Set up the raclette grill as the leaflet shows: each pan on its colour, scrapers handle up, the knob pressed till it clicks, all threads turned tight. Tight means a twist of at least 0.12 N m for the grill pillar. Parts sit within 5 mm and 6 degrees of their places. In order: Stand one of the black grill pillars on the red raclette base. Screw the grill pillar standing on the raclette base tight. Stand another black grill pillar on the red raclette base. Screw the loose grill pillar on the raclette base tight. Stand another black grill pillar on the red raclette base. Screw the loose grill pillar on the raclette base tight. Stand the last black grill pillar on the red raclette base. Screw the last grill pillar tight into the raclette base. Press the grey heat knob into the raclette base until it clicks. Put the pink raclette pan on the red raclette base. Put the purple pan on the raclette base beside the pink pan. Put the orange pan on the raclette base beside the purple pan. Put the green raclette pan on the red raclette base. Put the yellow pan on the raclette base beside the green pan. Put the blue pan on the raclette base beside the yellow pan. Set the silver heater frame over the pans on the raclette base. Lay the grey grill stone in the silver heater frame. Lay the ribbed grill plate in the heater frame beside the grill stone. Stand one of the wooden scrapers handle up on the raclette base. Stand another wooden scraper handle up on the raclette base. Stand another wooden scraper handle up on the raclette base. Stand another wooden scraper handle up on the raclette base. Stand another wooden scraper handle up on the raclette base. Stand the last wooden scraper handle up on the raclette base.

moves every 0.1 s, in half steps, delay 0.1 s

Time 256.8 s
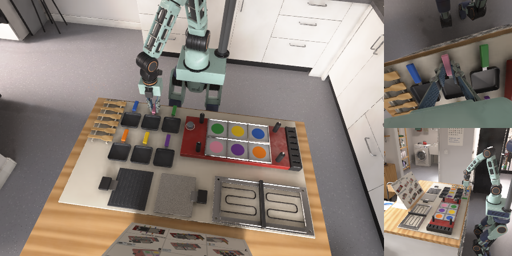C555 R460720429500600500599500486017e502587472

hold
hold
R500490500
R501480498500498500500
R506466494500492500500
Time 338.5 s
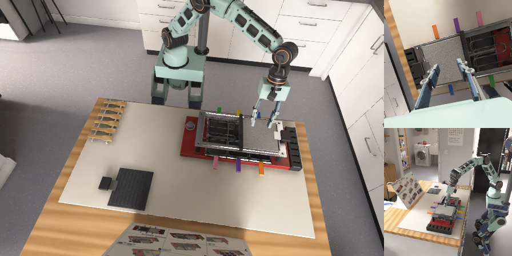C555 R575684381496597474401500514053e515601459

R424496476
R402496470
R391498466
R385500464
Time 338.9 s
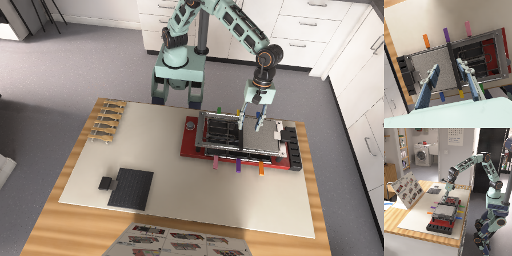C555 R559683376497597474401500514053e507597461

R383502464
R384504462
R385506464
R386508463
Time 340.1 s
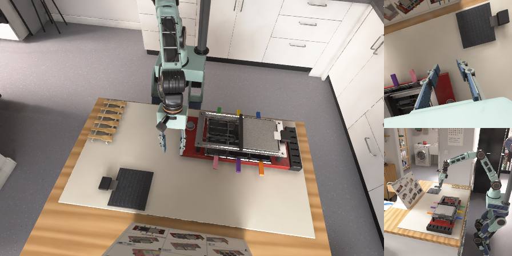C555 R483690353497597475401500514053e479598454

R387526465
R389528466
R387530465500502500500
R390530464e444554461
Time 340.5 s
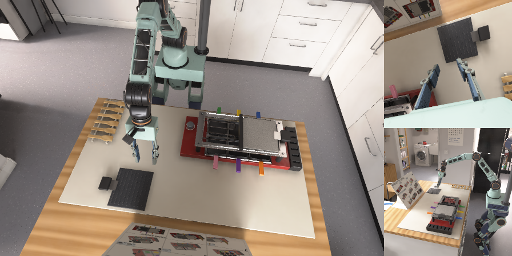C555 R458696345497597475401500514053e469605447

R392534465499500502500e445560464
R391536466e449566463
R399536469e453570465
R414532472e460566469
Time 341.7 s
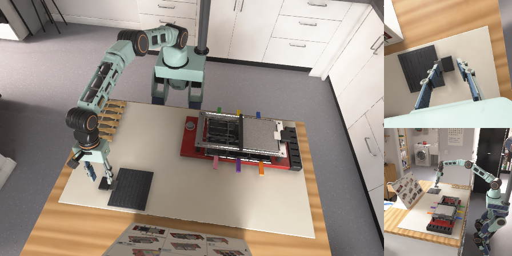C555 R418709333496597476401499514053e449632433

R501506498
R501514498501500498500
R501524496
R501528496503500499500
R501528498
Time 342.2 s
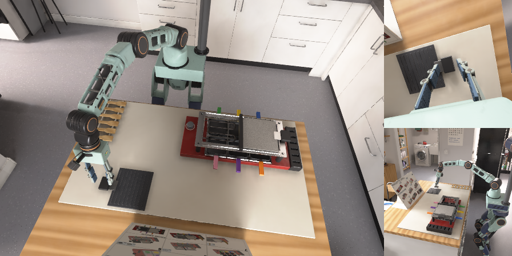C555 R418712333497597476401500514053e449634432

R500524500
R500516500
R500510500
hold
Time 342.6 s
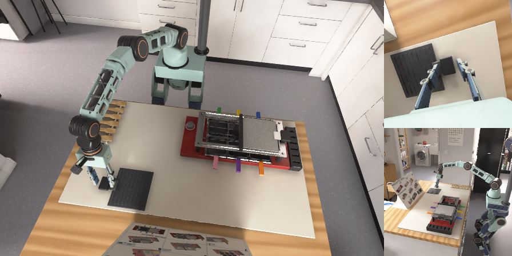C555 R419717332497597477401500514053e449637431

hold
R500502500500500500473
hold
hold
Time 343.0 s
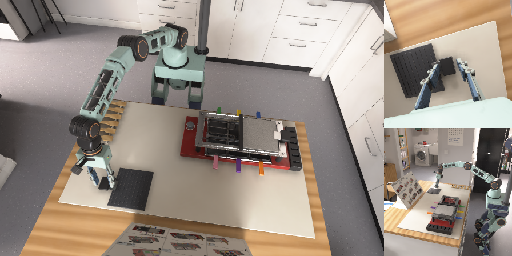C555 R419718332497597477401501514051e449637431

R498504499500500500500
hold
hold
hold
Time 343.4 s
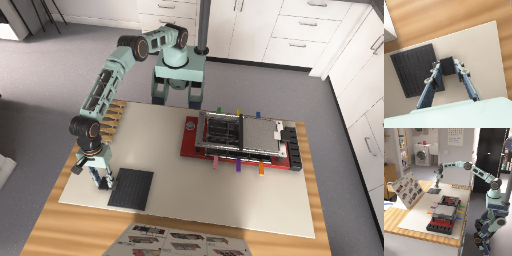C555 R419718332497597477401501514037e449637431

hold
R500496500501500504500
R504486499502500511500
R511468498504500525500
R520452496505500534500
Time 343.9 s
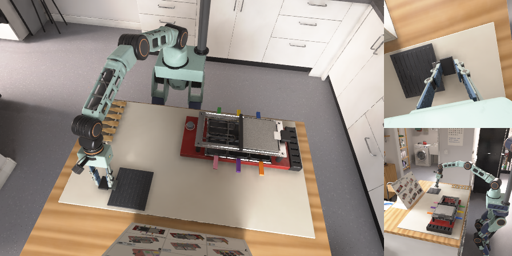C555 R419716332492597477401495514037e450635431

R529442495506498542500
R535438495508498545500
R538436494506500542500
R535434495505498535500
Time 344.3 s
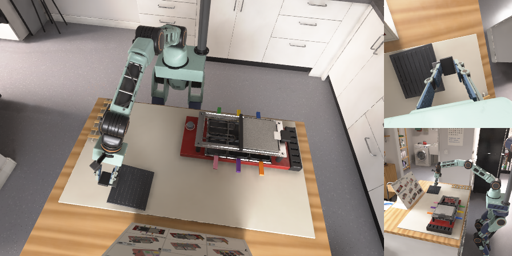C555 R425703332463591481407465513037e466627430

R534428501504498525500
R535418510502500513500
R543416521
R557418532
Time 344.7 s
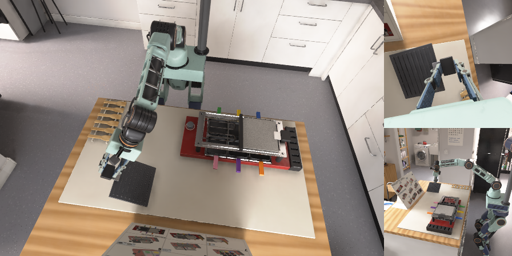C555 R433687332448584483415449511037e479622430

R572420544498500499500
R582422550
R589426556
R590434557
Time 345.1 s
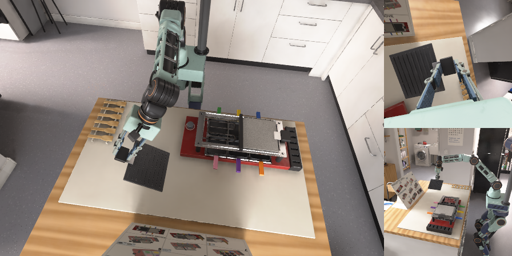C555 R449670342448583482415449512037e486609441

R594442558
R598448559
R599458562
R604466566
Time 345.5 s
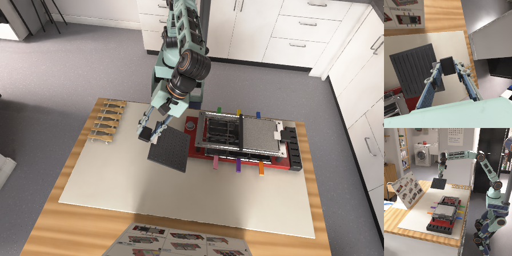C555 R469658355448583482415449512037e494599453

R606478566
R605488564
R607502565
R604512566
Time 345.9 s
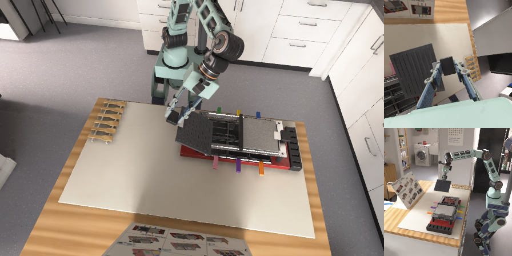C555 R492655369448583482415449512037e500593464

R603522563
R597528561
R580530549
R561528538
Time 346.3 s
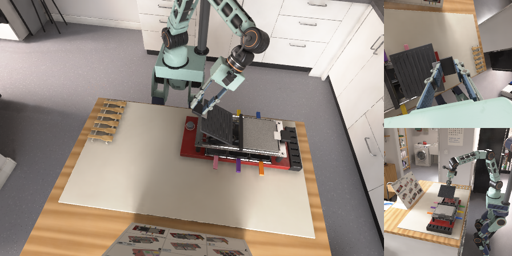C555 R512659381448583482415449512037e505591470

R536520523
R517512512
R505504504
hold
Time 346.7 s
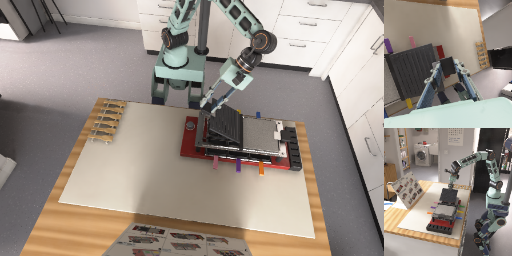C555 R521664387448584483415449512037e508592471

hold
R500498500499500497500
hold
hold
R500504500501500496500
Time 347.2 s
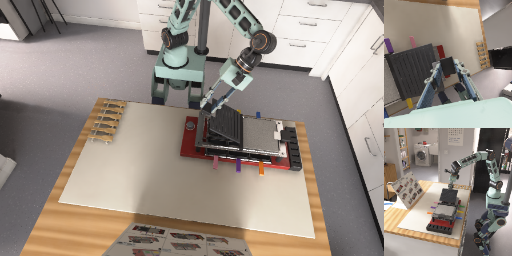C555 R521665387448584482414450512037e508592471

R500512500
R500524500501502496500
R498534499
R494538500499500491500
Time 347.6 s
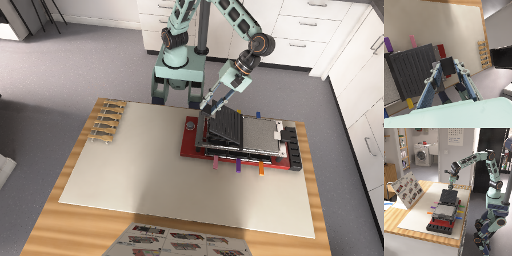C555 R521668387449585484414451512037e508592470

R489542501497500484500
R482546504497500473500
R477550505497500465500
R475550506497500461500
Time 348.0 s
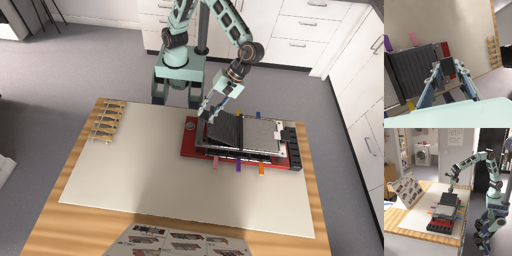C555 R518678387459589482409461513037e504590472

R480552504496500463500
R486546504497500467500
R491538501497500473500
R496530501498500480500
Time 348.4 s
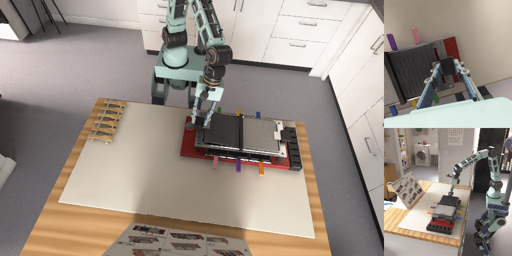C555 R513690388486597479402489514037e495586478

R497522501498502487500
R500514500499502491500
R500508500501502496516
hold
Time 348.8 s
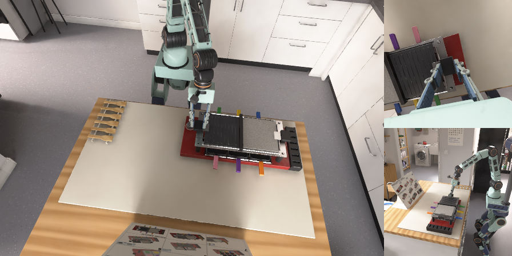C555 R512695388497597477401500514037e492586479

R500508500501500498500
hold
hold
hold
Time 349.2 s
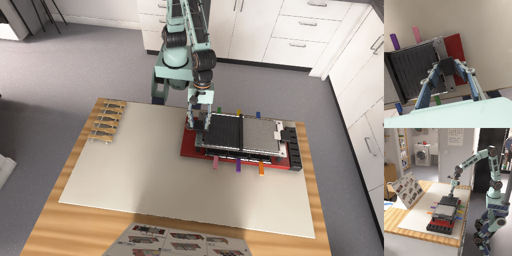C555 R512695388499597477401502514052e492586479

R499494502
R497486501
R489474501500496500500
R474466502500490500500
